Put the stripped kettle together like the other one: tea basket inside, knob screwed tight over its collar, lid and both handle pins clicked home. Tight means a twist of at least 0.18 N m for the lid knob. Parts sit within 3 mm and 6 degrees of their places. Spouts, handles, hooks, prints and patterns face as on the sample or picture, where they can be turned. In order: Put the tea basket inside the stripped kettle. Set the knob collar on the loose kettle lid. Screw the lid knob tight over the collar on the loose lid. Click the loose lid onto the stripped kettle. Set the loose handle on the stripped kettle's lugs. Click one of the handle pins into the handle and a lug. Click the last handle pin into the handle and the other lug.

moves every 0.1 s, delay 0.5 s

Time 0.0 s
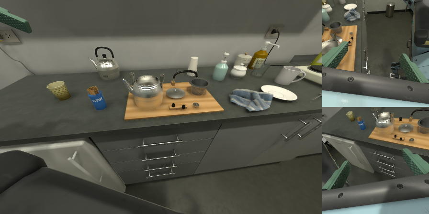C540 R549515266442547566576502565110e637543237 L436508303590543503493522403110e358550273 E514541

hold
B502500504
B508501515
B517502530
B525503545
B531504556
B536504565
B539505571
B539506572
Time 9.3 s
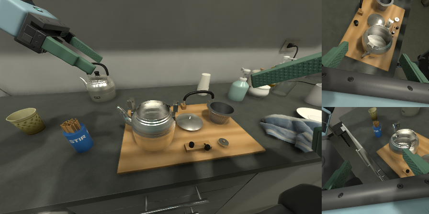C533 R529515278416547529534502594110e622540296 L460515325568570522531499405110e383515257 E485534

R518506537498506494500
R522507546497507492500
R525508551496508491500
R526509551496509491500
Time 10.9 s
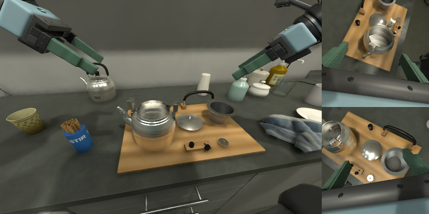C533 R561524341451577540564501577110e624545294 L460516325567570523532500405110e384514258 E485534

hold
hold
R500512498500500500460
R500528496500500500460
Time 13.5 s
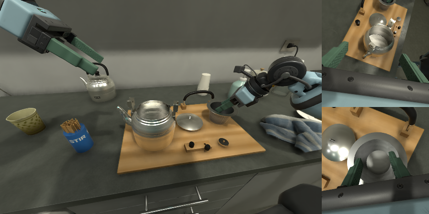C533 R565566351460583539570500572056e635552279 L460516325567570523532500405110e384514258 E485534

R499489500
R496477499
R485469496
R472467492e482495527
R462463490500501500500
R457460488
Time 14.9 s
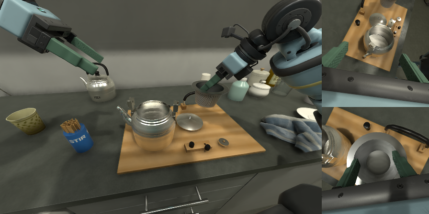C533 R539537343460583539570500572070e614544304 L460516325567570523532500405110e384514258 E485534

R443496483e455481508
R446508484501500500500
R464526489
R484541495
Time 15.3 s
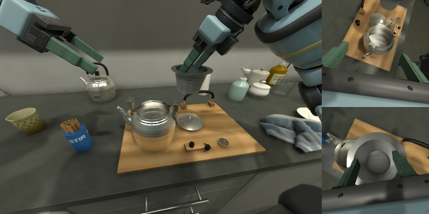C533 R516519336460584538570500572070e594521311 L460515325567570523532500405110e384514258 E485534

R497539499500499501500
R501528500
R501514500
hold
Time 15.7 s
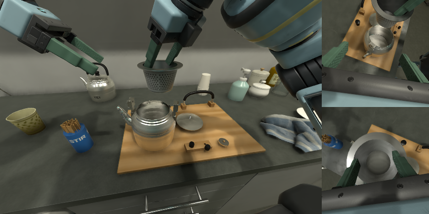C533 R495518330461584538570500572070e580516313 L460516325567570523532500405110e384514258 E485534

hold
hold
hold
hold
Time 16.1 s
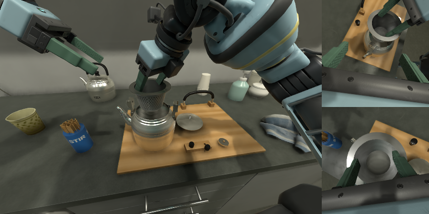C533 R491533329460583539569500572070e579523316 L460516325567570523532500405110e384514257 E485534

hold
R501509498
R503518497
R503525498
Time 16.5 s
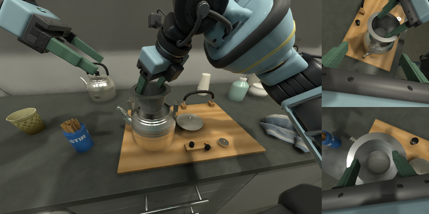C533 R491534329460583539569500572070e580524316 L460516325567570523532500405110e384514258 E485534

R502527499
R501526499
R500524500
R500518500
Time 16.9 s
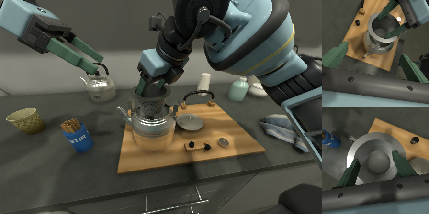C533 R492538329460583539569500572070e581526316 L460516325567570523532500405110e384514258 E485534

R500511500
R500505500
hold
R500502500500500500490
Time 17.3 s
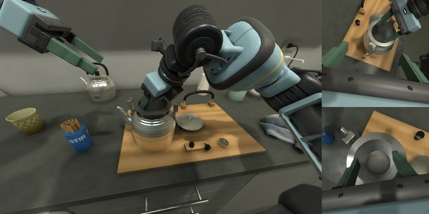C533 R492549328460583539570500572070e584532317 L460516325567570523532500405110e384514258 E485534

R500502500500500500490
R500501500500500500490
R500499500500500500497
hold
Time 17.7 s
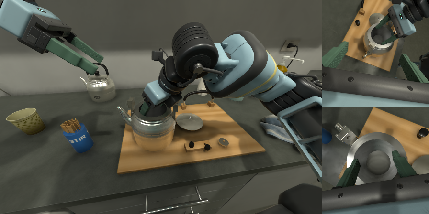C533 R492552328460583539569500572070e584534317 L460516325567570523532500405110e384514258 E485534

hold
hold
hold
hold
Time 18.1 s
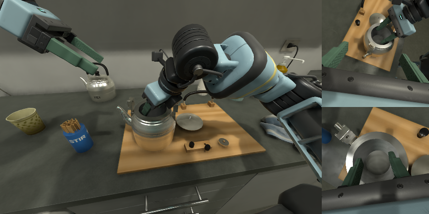C533 R492552328460583539569500572055e584534317 L460516325567570523532500405110e384514258 E485534

R500490500e500490498
R502480501e501486497
R510477504500502500500
R520480509500504500465
R535485517500507500500
R546490522501510500500
R551500523501511501500
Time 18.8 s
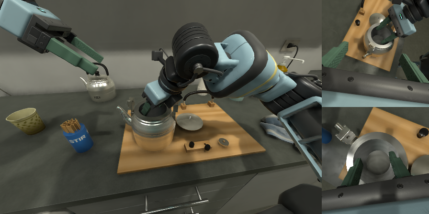C533 R492551328460583539570500572057e584533317 L460516325567570523532500405110e384514258 E485534

R550510522500511501500
R543526519500511500500
R534540516501511500500
R526543512501510500500
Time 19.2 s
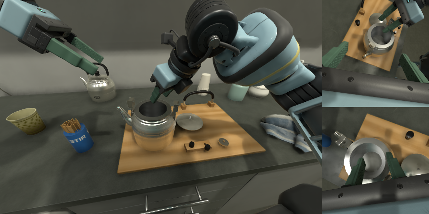C533 R501542332462583541573500568038e590529315 L460516325567570523532500405110e384514258 E485534

R521538509501509500500e519516488
R512530505500505500500e513509491
R505522502
R501511501
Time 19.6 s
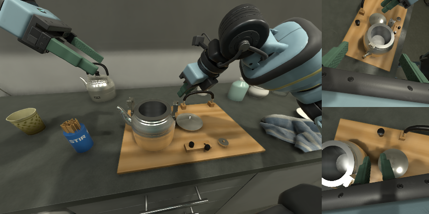C533 R521546341469582547584500555022e606535308 L460516325567570523532500405110e384514258 E485534

hold
hold
hold
R500506500
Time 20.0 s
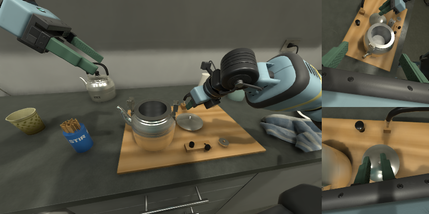C533 R531564345475582551590500544022e615543302 L460515325567570523532500405110e384514258 E485534

R501511500
R501513500
R501512500
R501511500
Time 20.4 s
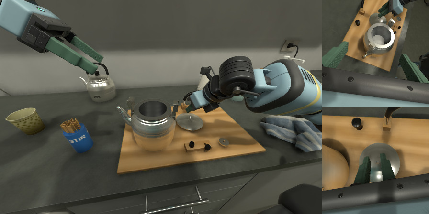C533 R531566345475582551590500544022e616544302 L460515325567570523532500405110e384514258 E485534

R501509500
R500505500
hold
hold
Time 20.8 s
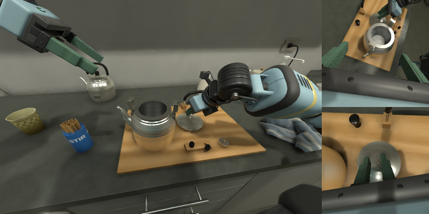C533 R531571345475582551590500544022e617546301 L460515325567570523532500405110e384514258 E485534

R500500500500500500478
hold
R500500500
hold
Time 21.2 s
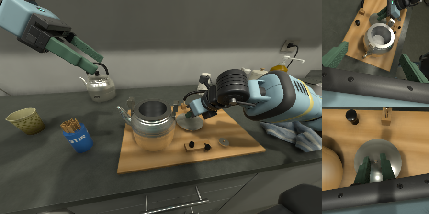C533 R531573345475582551590500544022e617547301 L460515325567570523532500405110e384514258 E485534

hold
hold
R505494501
R511489502
R515493502
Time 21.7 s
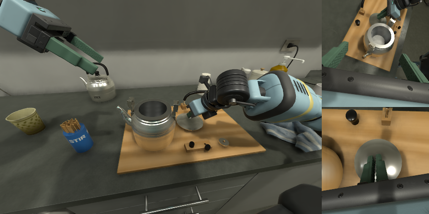C533 R531573345475582551590500544005e617547301 L460515325567570523532500405110e384514258 E485534

R515501502
R510506502
R504508501
R500506500
R500502500500501500517
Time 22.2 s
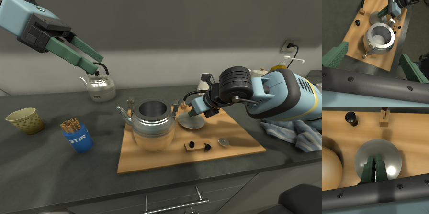C533 R533571346475582551590500544004e619546300 L460515325567570523532500405110e384514258 E485534

hold
hold
hold
hold
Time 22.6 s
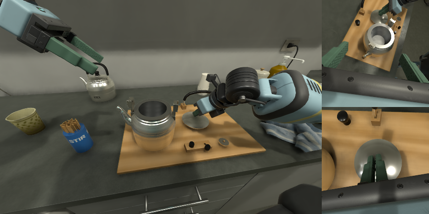C533 R537572346475582551590500544004e622547297 L460515325567570523532500405110e384514258 E485534

hold
R500489500
R501479498500498500522
R506481490500492499500
R512490481499484499500
R519497471499476499500
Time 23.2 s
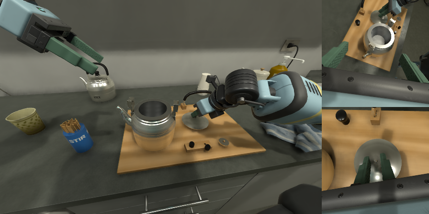C533 R538573346475582552590500543021e622547297 L460515325567570523532500405110e384514258 E485534

R524503463498470499500
R526506460498468498500
R525506460498468498500
R524506462498470498500
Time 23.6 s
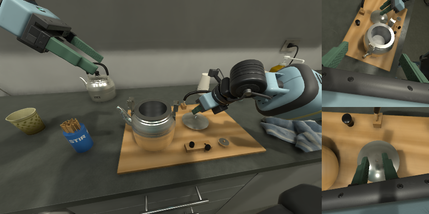C533 R539566343472582549586500551042e625545293 L460515325567570523532500405110e384514257 E485534

R522506466499473499500
R513510477499481499500
R504514489499490499500
R499511497499496499500
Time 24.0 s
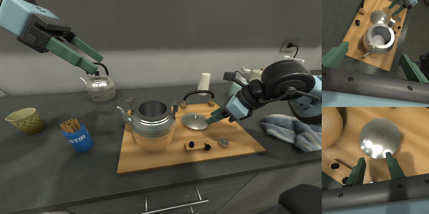C533 R549567328455584532557499582043e638546273 L460515325567570523532500405110e384514258 E485534

hold
hold
hold
R498506500
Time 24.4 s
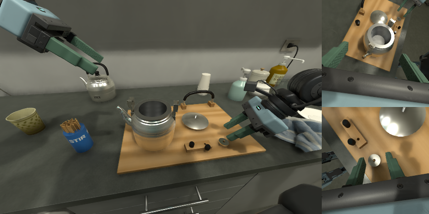C533 R556570316449584516528499596043e642546263 L460515325567570523532500405110e384514258 E485534

R495512500
R494514501
R496512501
R498507500
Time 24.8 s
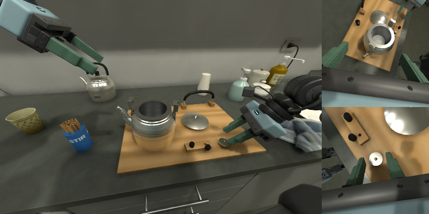C533 R556573315449585513525500597043e642546262 L460515325567570523532500405110e384514258 E485534

hold
hold
R500500500500499500460
R500500500500499500460
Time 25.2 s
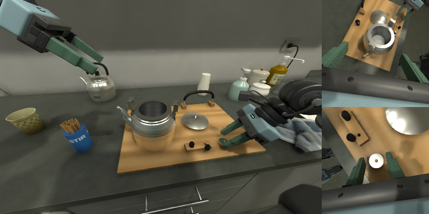C533 R554577315449585513525500597043e642546263 L460515325567570523532500405110e384514258 E485534

R500500500500500500466
hold
hold
hold
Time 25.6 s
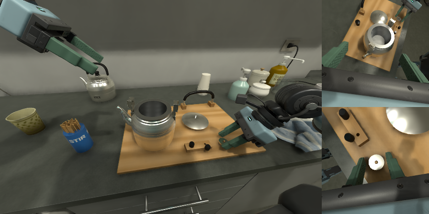C533 R554578315449585513525500597043e642546263 L460515325567570523532500405110e384514258 E485534

R500495500
R499489501
R498484503
R495482508
R488486521
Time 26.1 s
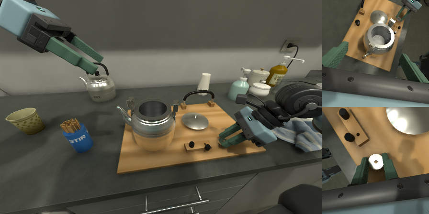C533 R554578315449585513524500597029e642546263 L460515325567570523532500405110e384514258 E485534

R481492533e482501541
R476494542e478500544
R474493545
R475494542
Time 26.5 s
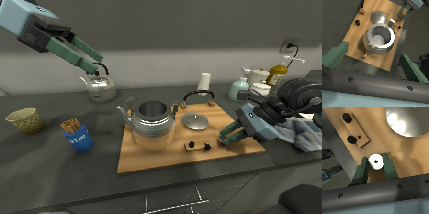C533 R553574316449585513524500597029e641546265 L460515325567570523532500405110e384514258 E485534

R478496538
R485503526
R492509513
R498507505
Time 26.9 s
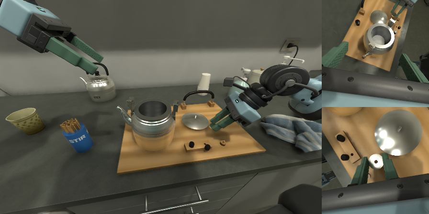C533 R546569328449585512524500597029e634546280 L460515325567570523532500405110e384514257 E485534

hold
hold
hold
R499501500
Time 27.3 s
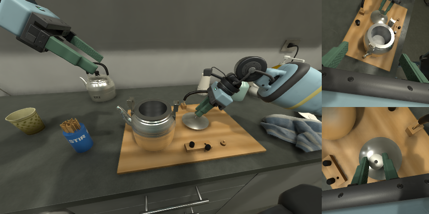C533 R537569345449585512524500597029e623547295 L460515325567570523532500405110e384514257 E485534

R499502500
R499505500
R500507500
R500509500
R500509500
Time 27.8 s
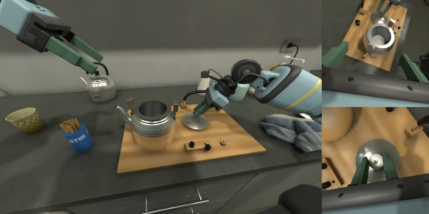C533 R537570345449585513524500597029e623547295 L460515325567570523532500405110e384514258 E485534

hold
R500502500
hold
hold
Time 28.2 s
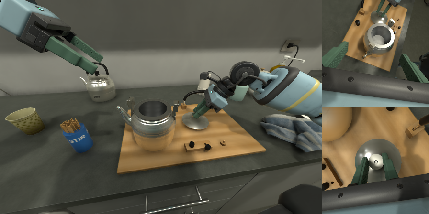C533 R536572345449585513524500597029e623548295 L460515325567570523532500405110e384514258 E485534

R500500500500500500515
hold
hold
hold
R500498500
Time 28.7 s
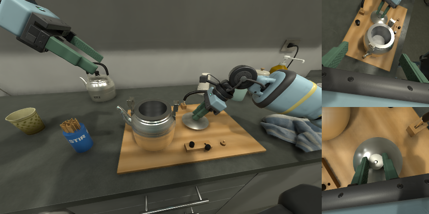C533 R536574345449585513524500597029e623549295 L460515325567570523532500405110e384514258 E485534

R499491501
R497484503500501498497
R487486511498502493500
R476493519497503487500
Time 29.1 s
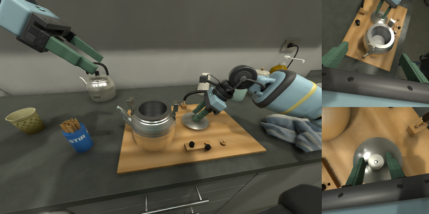C533 R536574345449585513524500597044e623549295 L460515325567570523532500405110e384514258 E485534

R466498526495504482500
R463499530495505480500e434478538
R463498531494505480500
R464497529494505481500
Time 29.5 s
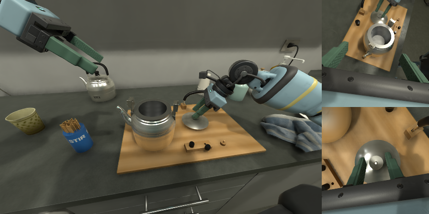C533 R534569348452587513525500597041e619547300 L460515325567570523532500405110e384514258 E485534

R468499526495505482500
R473500522496504485500
R484507513498502491500
R494512505500501496500
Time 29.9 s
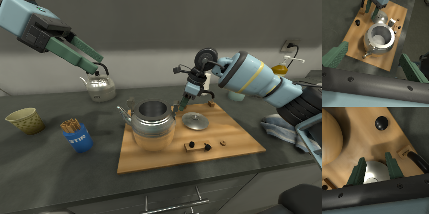C533 R521569358475596508530500595041e599542313 L460516325567570523532500405110e384514258 E485534

R501510502
R501504501
hold
hold
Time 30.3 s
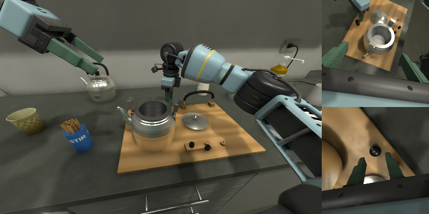C533 R508569369498600500536501593041e568534320 L460516325567570523532500405110e384514258 E485534

R501507499
R502514498
R502517499
R500514499
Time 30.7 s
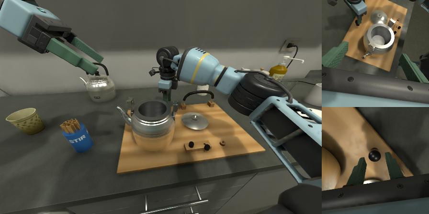C533 R508572370500600500537499593041e563535321 L460516325567570523532500405110e384514258 E485534

R500508500
R500502500
hold
R500500500499500500460
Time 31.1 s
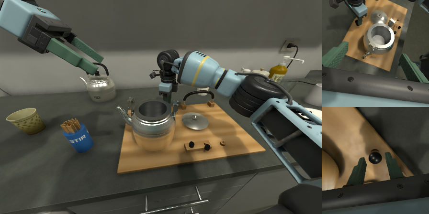C533 R508577369500600500537499593041e565537321 L460516325567570523532500405110e384514258 E485534

hold
hold
hold
hold
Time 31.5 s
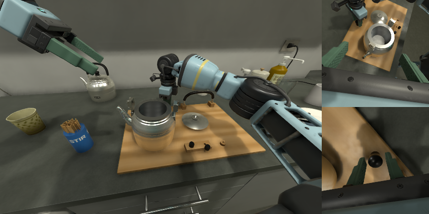C533 R508579369500600500537499593041e566538321 L460516325567570523532500405110e384514258 E485534

hold
R502491498
R507482495
R519480485500502501500
R533484475500505501500
R541486469500506500500e553487488
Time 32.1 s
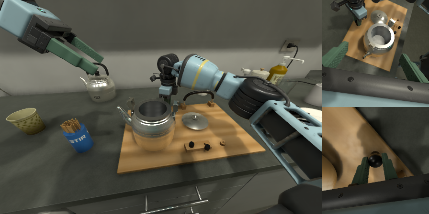C533 R508579369500600500537500593027e565538321 L460516325567570523532500405110e384514258 E485534

R544486466499505500500e553486484
R543486466499505500500e549491482
R538487470499505500500e541493482
R527496479499504500500e531493484
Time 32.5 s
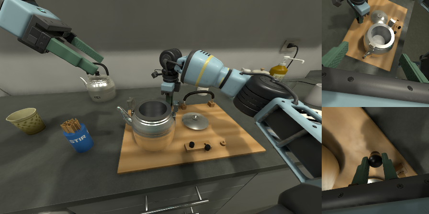C533 R514572364500600500539500592027e577536320 L460516325567570523532500405110e384514258 E485534

R516506488e518496490
R506506495e507500496
hold
hold
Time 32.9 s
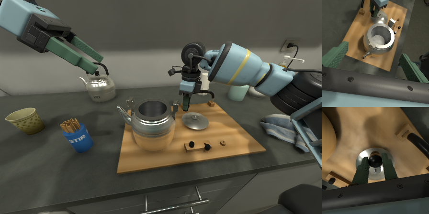C533 R530567352500600500545500589027e593532314 L460515325567570523532500405110e384514258 E485534

hold
R500502500
R500504500
R500506500
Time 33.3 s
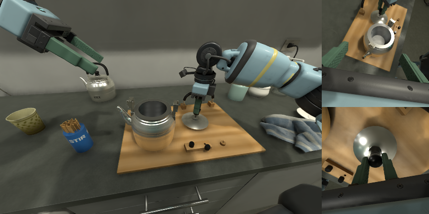C533 R538567345500600499548501588027e602530309 L460515325567570523532500405110e384514258 E485534

R500506500
R500507500
R500508500500502500500
R499505500500512500500
